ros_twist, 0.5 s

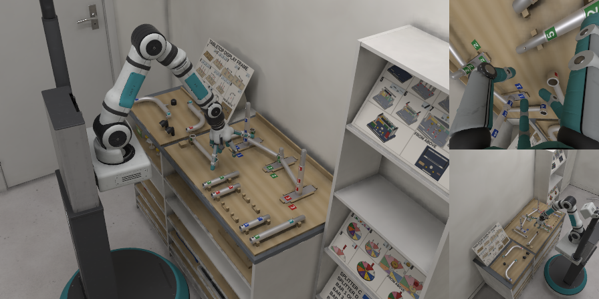R 540 25 125, 31 1 -95, -23 97 -7, 59, tips 0 -38 146, 113 -37 129, 22 31 146, -22 31 147, -112 -37 130. Base. Camera -228 -1590 1488, 34 72 -60, 91 -42 1

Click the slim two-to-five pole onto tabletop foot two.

twist: {linear: {x: -0.090, y: -0.100, z: -0.053}, angular: {x: -0.02, y: 0.85, z: -0.21}}
gripper: {position: 0.060}
thumb: {thumb_x: 0.000, thumb_y: 0.000, thumb_z: 0.000}
index: {index_x: 0.000, index_y: 0.000, index_z: 0.000}
middle: {middle_x: 0.000, middle_y: 0.000, middle_z: 0.000}
ring: {ring_x: 0.000, ring_y: 0.000, ring_z: 0.000}
little: {little_x: 0.000, little_y: 0.000, little_z: 0.000}
cmd_vel: {linear: {x: 0.000, y: 0.000}, angular: {z: 0.000}}
